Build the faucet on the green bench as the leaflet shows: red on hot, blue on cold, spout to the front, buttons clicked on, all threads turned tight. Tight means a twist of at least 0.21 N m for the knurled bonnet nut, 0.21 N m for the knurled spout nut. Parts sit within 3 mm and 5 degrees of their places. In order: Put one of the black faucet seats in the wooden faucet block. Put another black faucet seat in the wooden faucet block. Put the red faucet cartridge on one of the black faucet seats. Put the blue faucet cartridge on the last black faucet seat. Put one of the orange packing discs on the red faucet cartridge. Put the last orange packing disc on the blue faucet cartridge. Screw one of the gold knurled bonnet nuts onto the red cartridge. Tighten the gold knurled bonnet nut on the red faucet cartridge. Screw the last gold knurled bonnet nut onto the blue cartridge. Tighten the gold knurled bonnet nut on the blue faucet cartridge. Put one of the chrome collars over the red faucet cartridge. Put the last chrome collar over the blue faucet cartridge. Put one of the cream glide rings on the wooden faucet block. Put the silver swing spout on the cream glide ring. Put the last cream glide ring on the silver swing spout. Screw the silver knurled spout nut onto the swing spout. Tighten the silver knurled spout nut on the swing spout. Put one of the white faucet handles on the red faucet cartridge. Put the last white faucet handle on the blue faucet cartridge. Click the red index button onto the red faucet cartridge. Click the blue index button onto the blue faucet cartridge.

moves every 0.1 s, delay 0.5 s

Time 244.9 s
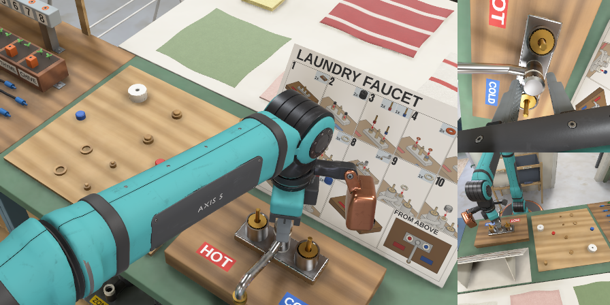C546 R523689391500600499506501600036

R500499500500428500500
R500499499500429500500
R500499499500429500500
R499499499500429500500
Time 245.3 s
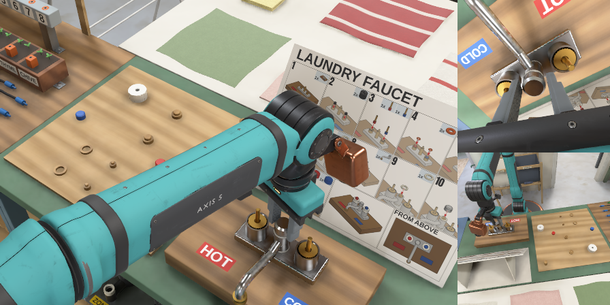C546 R523689391500600500432500573036

R499499499500429501500
R499499499500429501500
R500499499500429501500
R499499500500429500500
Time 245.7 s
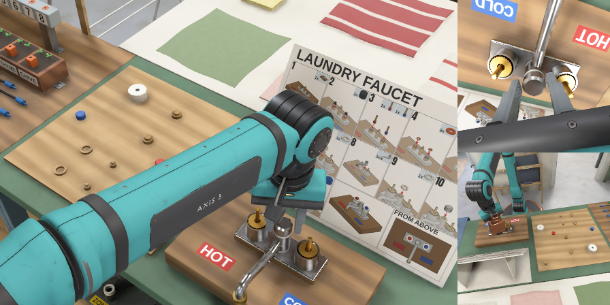C546 R523689391500600500400500501036

R499499500500428500500
R499499500500435500500
R499499499500455500500
R500499499500477500482
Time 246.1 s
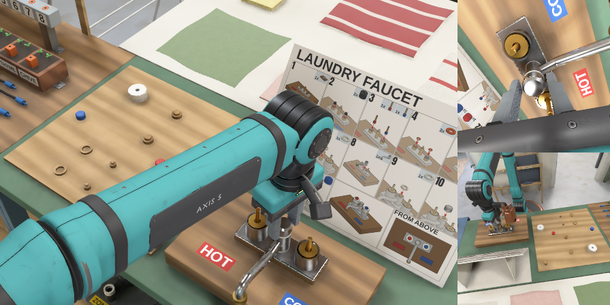C546 R523689391500600500431500428036

hold
hold
hold
R499499499500507500500
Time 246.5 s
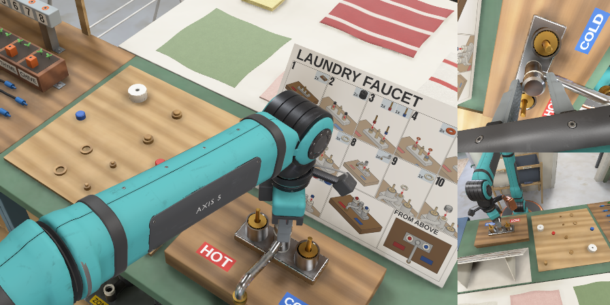C546 R523689391500600500501500400036

R499499499500527500500
R499499499500549500500
R499499499500564500500
R499499499500570500500
R499499499500571500500
